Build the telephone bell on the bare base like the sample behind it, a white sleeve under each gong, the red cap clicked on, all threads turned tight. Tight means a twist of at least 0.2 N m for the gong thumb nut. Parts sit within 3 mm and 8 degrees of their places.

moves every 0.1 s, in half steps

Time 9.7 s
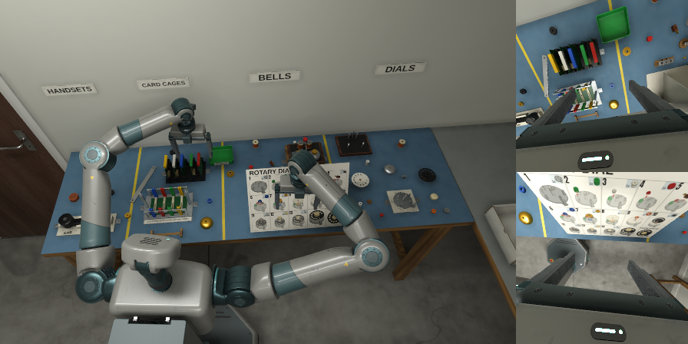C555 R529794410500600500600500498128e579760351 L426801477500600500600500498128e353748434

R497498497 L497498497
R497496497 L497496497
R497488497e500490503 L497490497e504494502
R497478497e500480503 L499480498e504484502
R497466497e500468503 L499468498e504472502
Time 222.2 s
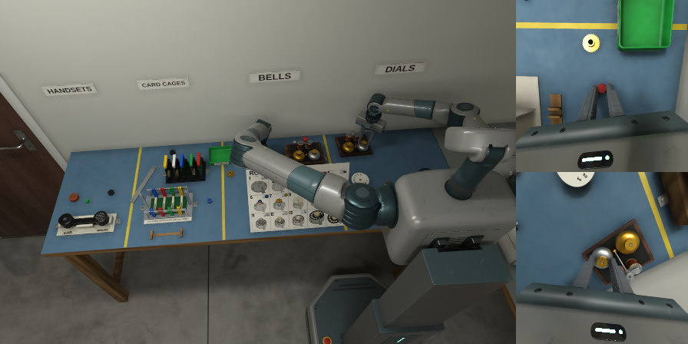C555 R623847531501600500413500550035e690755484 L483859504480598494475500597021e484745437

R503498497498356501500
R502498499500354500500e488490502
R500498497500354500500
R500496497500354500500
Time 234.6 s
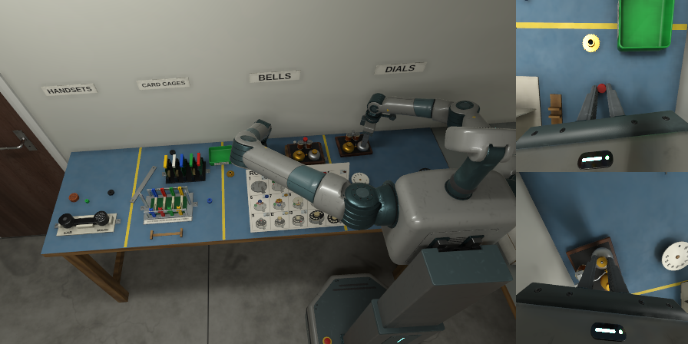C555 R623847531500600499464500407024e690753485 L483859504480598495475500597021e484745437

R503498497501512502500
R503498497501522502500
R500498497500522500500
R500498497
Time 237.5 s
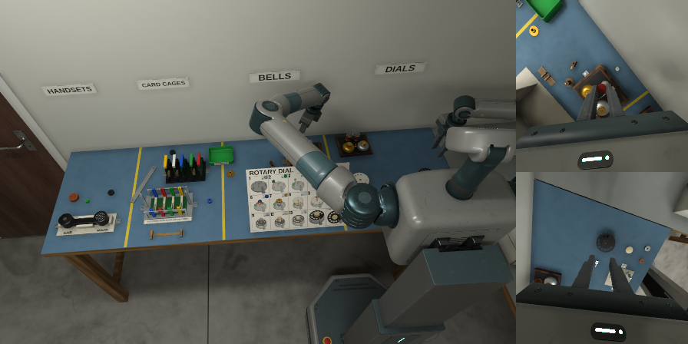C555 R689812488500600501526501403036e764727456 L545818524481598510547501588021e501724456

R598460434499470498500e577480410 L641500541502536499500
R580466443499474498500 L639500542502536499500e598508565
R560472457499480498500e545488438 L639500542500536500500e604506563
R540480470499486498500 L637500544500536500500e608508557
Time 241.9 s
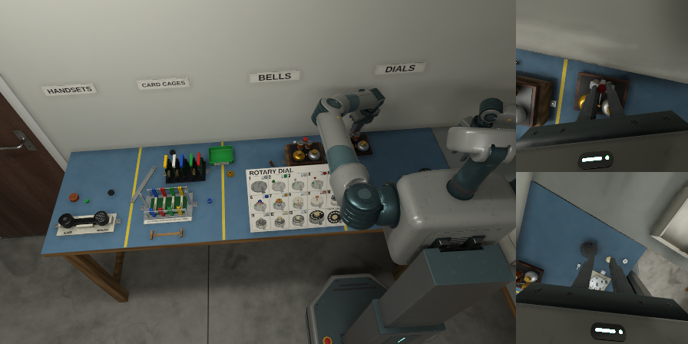C555 R705806478500600500542500409036e778724438 L612839545491598519591500541021e558743479

hold
hold
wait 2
L497500497
L499504496
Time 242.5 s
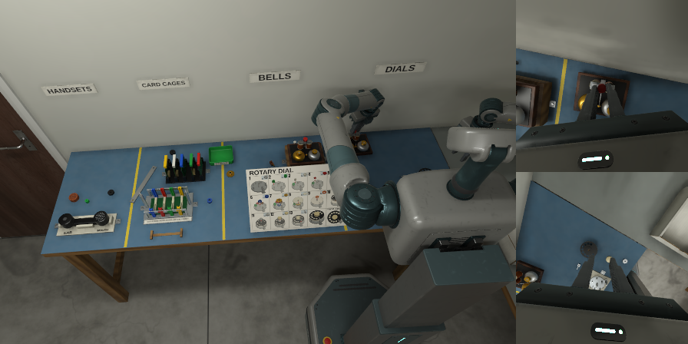C555 R705806478500600500542500409036e778724438 L612840545491598519591500541021e558743479

L499508496
L497508497
L499508498
L497512497
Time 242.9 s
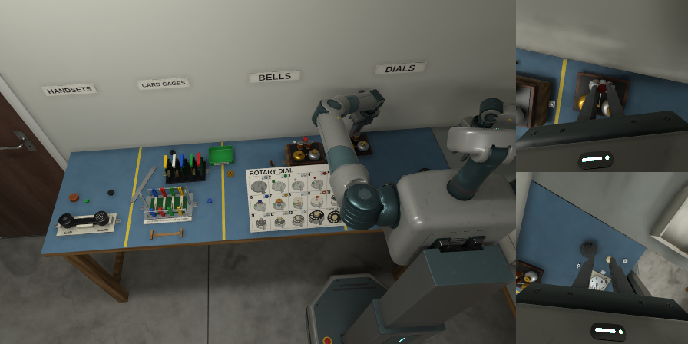C555 R705805478500600500542500409036e778724438 L612841545491598519591500541021e559744479

L497516497
L497518497
L497518497
hold
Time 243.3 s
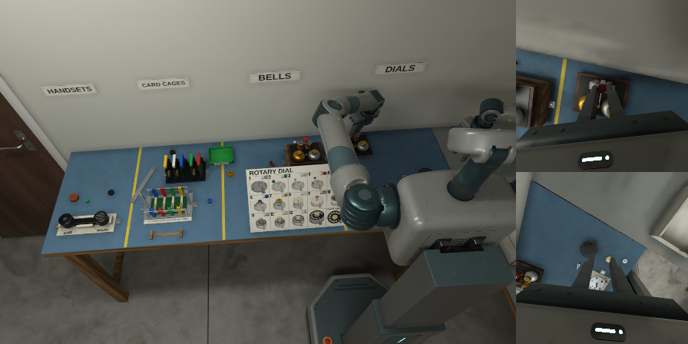C555 R705805477500600500542500409036e778724438 L612841545491598520591500541021e559744479

hold
L497510497
L497504497
L497498497
L497494497
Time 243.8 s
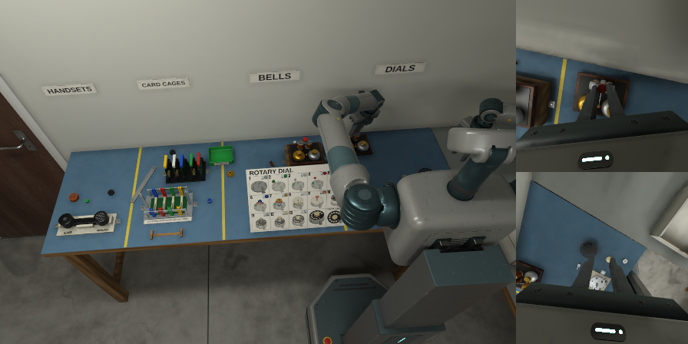C555 R705806478500600500542500409036e778724439 L612841545491598519591500541021e559744479

hold
hold
hold
L497492497500500500511
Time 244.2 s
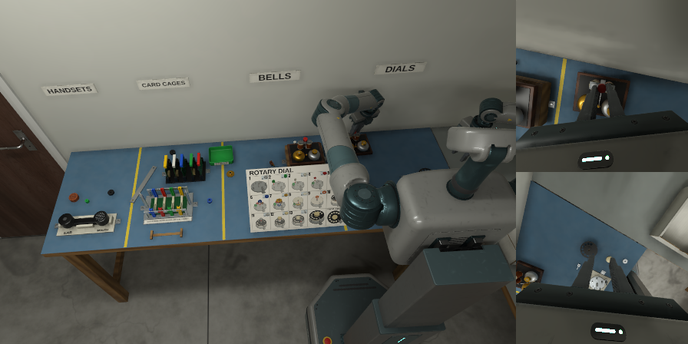C555 R705806478500600500542500409036e778724438 L612841545491598519591500541021e558744479

hold
hold
L499498496
L499490496
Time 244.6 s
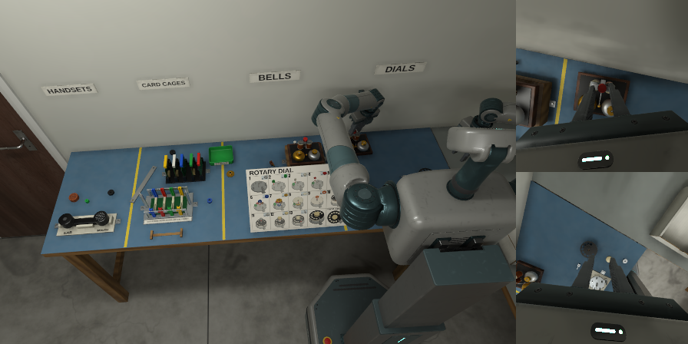C555 R705805478500600500542500409036e778724438 L612840545491598519591500541032e558743479

L499470496
L495442484500500500528
L487418462
L479406435
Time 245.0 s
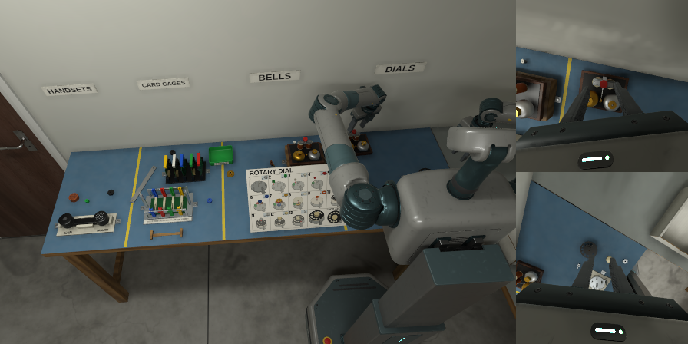C555 R705806478500600500542500409036e778724438 L611831542491598519591500541060e555738479

L472400417
L471406410500500500500
L471414410
L476426419e449442484
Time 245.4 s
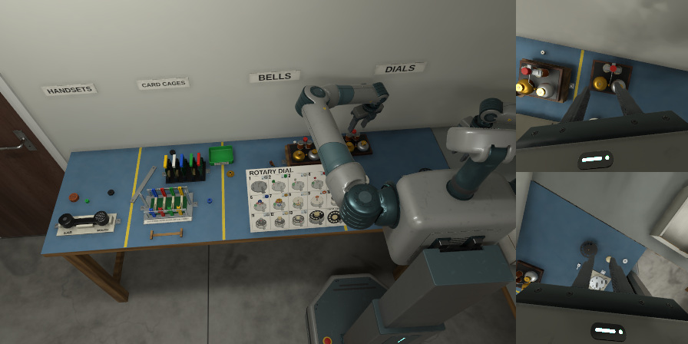C555 R704805478500600500542500409036e778724438 L607818530491598520591500541060e542726477

L479438432e460450486
L483454447
L487468462
L491480476
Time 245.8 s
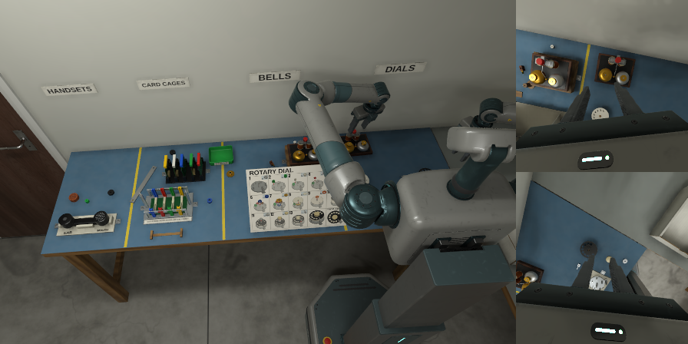C555 R705806478500600500542500409036e778724438 L604809520491598519591500541060e536719474

hold
hold
hold
hold
